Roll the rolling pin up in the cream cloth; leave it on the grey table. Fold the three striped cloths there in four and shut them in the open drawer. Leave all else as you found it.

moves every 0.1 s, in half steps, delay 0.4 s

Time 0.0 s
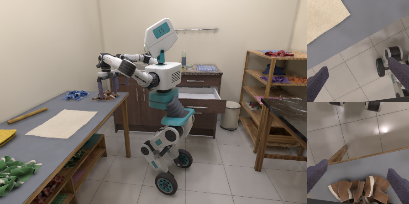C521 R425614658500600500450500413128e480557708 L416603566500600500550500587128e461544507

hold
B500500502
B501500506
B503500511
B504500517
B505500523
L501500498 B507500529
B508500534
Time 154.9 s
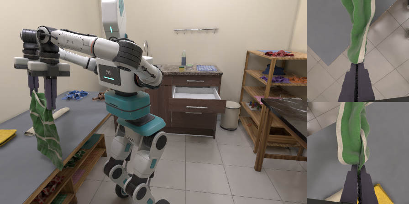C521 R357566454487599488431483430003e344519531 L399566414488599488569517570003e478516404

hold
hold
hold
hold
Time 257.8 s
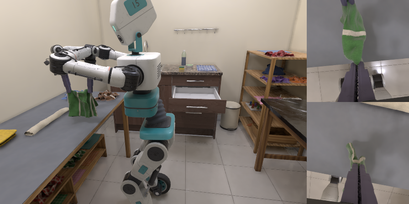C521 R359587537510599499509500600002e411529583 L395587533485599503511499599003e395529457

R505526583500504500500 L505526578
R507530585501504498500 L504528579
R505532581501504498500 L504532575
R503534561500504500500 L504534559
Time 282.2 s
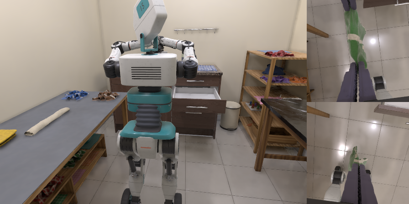C521 R514579646499600493599500483002e561526596 L508579613503598520599500483005e430525612

R499500502 B500500452
L498500499 B500500458
B500500463
B500500468
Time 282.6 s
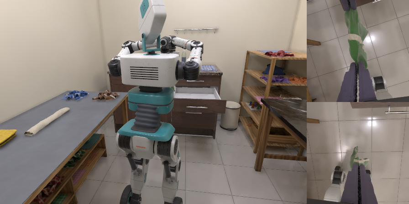C521 R534579640497600493595500467002e574526581 L523579609507598520595500468005e449525622

B500500473
B500500479
R499500502 B500500484
L497500500 B500500490
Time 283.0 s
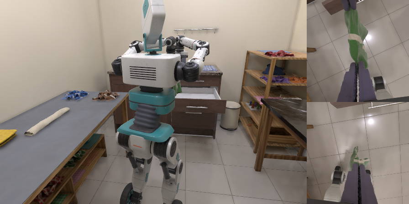C521 R551579633497600494589500454002e581526570 L536579603510598518589500454005e463525626

R499500502 B500500495
hold
L500498500
hold
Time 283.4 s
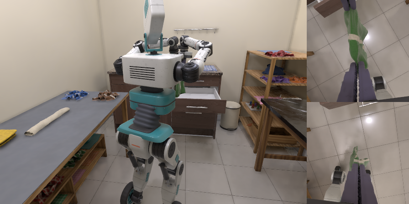C521 R558579629496600494586500449002e584526563 L541579600511598518586500449005e470525628

hold
hold
R500500500 L500500500
hold
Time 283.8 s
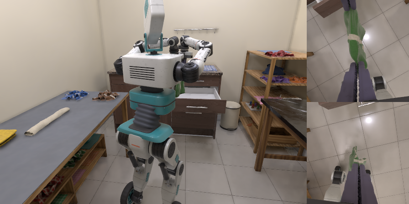C521 R558579629496600494586500448002e584526563 L541579600511598518586500449005e471525628

hold
hold
hold
hold
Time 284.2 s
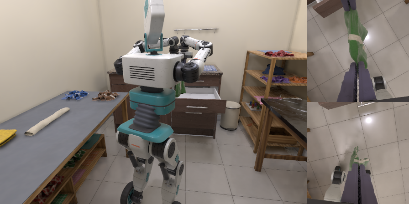C521 R558579629496600494586500448002e584526563 L541579600511598518586500449005e471525628

hold
hold
hold
hold
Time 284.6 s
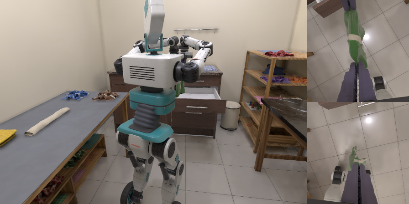C521 R558579629496600494586500448002e584526563 L541579600511598518586500449005e471525628

hold
hold
hold
hold
hold
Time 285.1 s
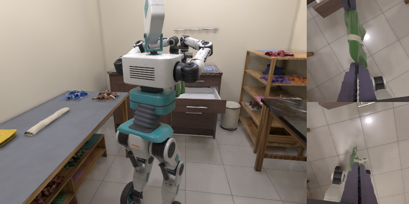C521 R558579629496600494586500448002e585526563 L541579600511598518586500449005e471525628

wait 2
B502500500
B508500498
B517500494
B526500491
B535500488
B544499485
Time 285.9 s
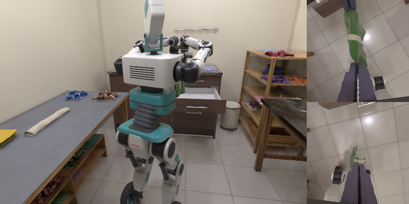C521 R558579629496600494586500448002e585526563 L541579600511598518586500449005e471525628

B551499483
B557499481
B561499479
B565499478
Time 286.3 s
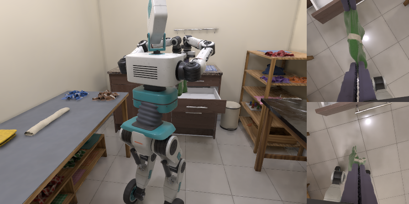C521 R567579636496600494584500446002e591526569 L548579608511598518585500447005e479525638

B567499477
B568498477
B568498477
R501500498 B567498478
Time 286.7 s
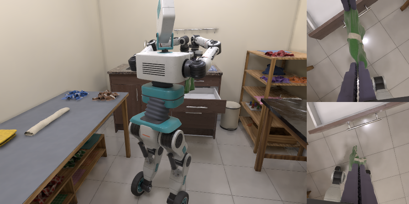C521 R583579650496600494582500442002e607526584 L564579623512598517582500443005e499525659

B563499479
B559499480
B553499482
B547499484
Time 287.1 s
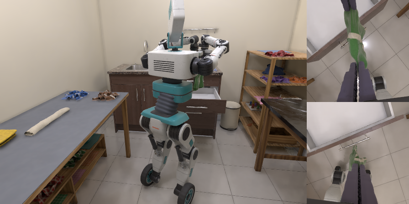C521 R612579670495600495577500436002e627526601 L590579645513598516577500436005e525525683

B540500486
B531500489
B522500493
B513500496
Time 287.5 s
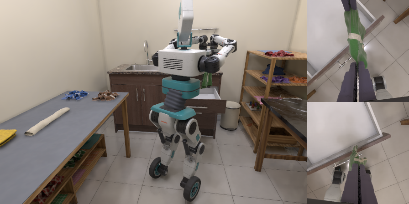C521 R635579685495600495573500431002e646526615 L612579661514598515573500432005e549525703

hold
hold
hold
hold
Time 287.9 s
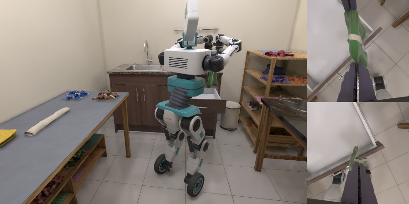C521 R648579692495600495570500429002e657526622 L624579669515598514571500429005e563525713

hold
R500500500
hold
hold
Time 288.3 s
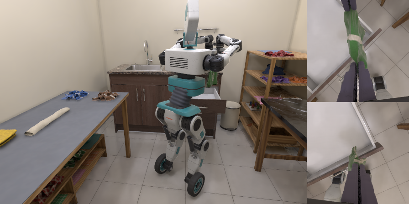C521 R649579692495600495570500429002e658526622 L625579669515598515570500429005e564525714

hold
hold
hold
R508520516503510502500 L499520524503510502500
R512540533506520505500 L497540549505518507500
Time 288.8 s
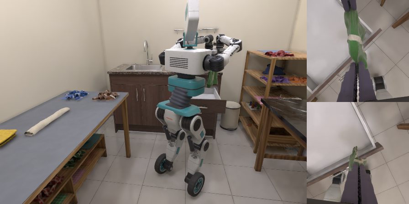C521 R649579692495600495570500429002e658526622 L625579669515598514570500429005e564525714

R513548541508522506500 L498548560505522507500
R515546540510522503500 L498546557505522507500
R513546536509522502500 L498544557508522506500
R514546537510522503500 L500544558508522506500
R513546538510522503500 L500546558508522506500
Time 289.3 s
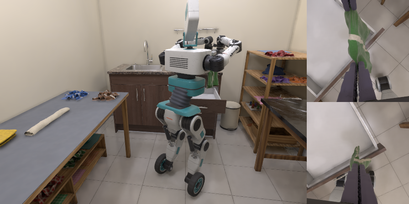C521 R650583696493600498565503424002e658529623 L624583674514598515565503424005e562528716

R514546537510522503500 L500546558508520506500
R511544537509522502500 L500546558509520505500
R511544537509522502500 L500544558509522505500
R510546536509522502500 L498546560509522505500
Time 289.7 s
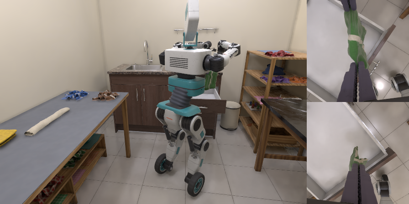C521 R653592703490599504553509416002e658535626 L624592686512598517553509416005e557535721

R510546536512522501500 L501546560508522503500e479514511
R510546536512522501500 L503546558508522503500
R511546534510522500500 L503544558510522503500
R510544536510522500500 L503544561510522503500
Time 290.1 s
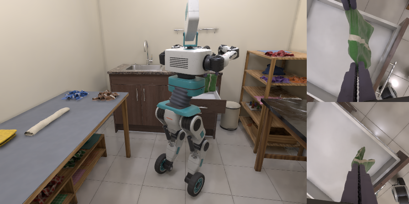C521 R655602711489599512538516409002e656541628 L624602699510597521539516409005e553540724

R508544535510522500500 L503544561509522502500
R508546535510524500500 L504544559509522502500
R507546536508524499500 L506546561510522503500
R507546536510522497500 L507546562510524500500
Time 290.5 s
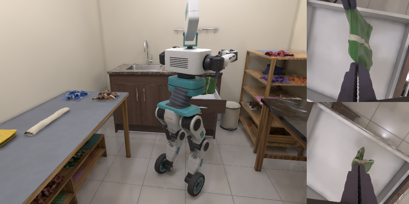C521 R658614720491597522520524405002e655547630 L625614713512596526520523405005e549544727

R507546533510522497500 L506546561510524500500
R506544535510524497500 L506544561510522500500
R507542533510524497500 L507542556510520500500
R504526521507514498500 L506526535506514499500
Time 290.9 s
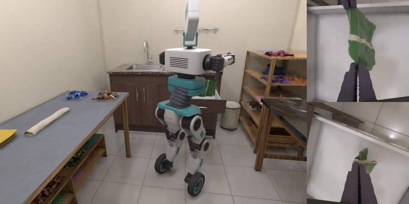C521 R659623726494595529505530405002e651553633 L625623725514595530506529404005e545549728

hold
hold
L500498500
hold
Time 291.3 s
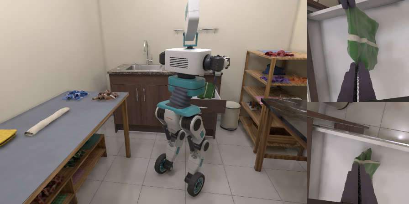C521 R660634735502593537487537408002e643560637 L627634739519592534487536408005e542554729

hold
hold
hold
hold
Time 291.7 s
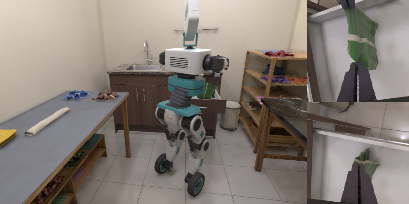C521 R660635735503592538485538409002e643560637 L627635741520592534485537408005e542555729

hold
hold
hold
hold
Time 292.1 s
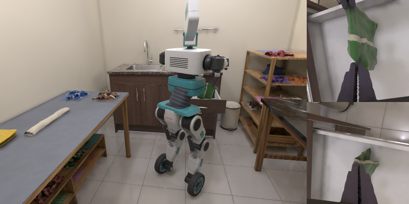C521 R660635735503592538486538409002e643560637 L627635741520592534485537408005e542554729

hold
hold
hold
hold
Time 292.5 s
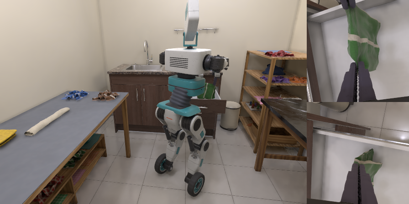C521 R660635735503592538486538409002e643560637 L627635741520592534485537408005e542554729

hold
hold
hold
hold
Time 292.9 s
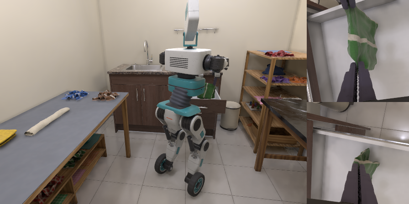C521 R660635735503592538486538409002e643560637 L627635741520592534485537408005e542554729

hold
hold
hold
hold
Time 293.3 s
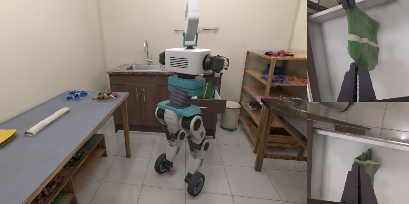C521 R660635735503592538486538409002e643560637 L627635741520592534485537408005e542554729

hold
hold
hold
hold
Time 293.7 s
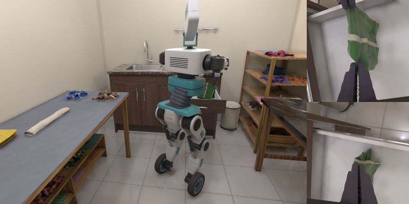C521 R660635735503592538486538409002e643560637 L627635741520592534485537408005e542554729

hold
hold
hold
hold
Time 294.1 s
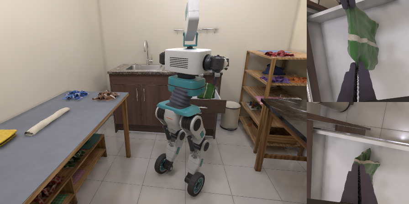C521 R660635735503592538486538409002e643560637 L627635741520592534485537408005e542554729

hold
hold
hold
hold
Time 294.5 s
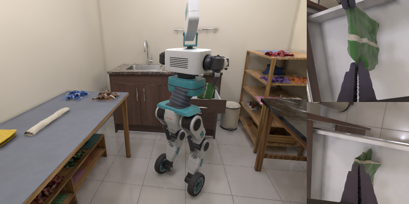C521 R660635735503592538486538409002e643560637 L627635741520592534485537408005e542554729

R499518494 L499518494e507502498
R499534489 L497534488e507508498
R497534478 L496534476
R496526466 L494526462
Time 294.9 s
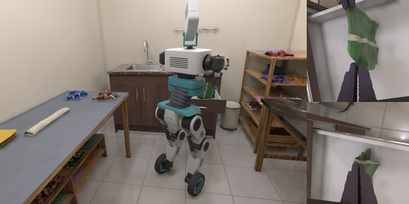C521 R660635735503592538486538409002e643560637 L627635741520592534485537408005e542554729

R495518455 L493520454
R493518448 L491520450
R493520448 L490520451
R491522450 L490522451
